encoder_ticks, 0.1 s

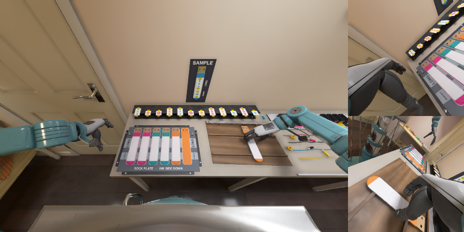R joints 52 54 -65 45 117 -78 -112, 426 -445 45, 0 0 -100, 3 100 0, 52, tips 15 13 125, 21 80 126, 4 80 125. L joints 96 79 -122 135 30 -55 78, 379 311 162, 0 0 -100, -100 0 0, 96, tips 15 12 123, 21 -106 124, 4 -106 125. Torso joints 425. Base. Head 0 50. Camera 111 0 628, 64 0 -77, 0 -100 0
2635,2660,1312,2559,3382,1161,770,52,15,13,125,21,80,126,4,80,125,3142,2952,660,3579,2394,1422,2931,96,15,12,123,21,-106,124,4,-106,125,425,0,0,2048,2049,2617

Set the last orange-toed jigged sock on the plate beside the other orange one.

2629,2634,1314,2514,3379,1161,743,52,15,13,125,21,80,126,4,80,125,3142,2952,660,3579,2394,1422,2930,96,15,12,123,21,-106,124,4,-106,125,425,0,0,2048,2048,2616
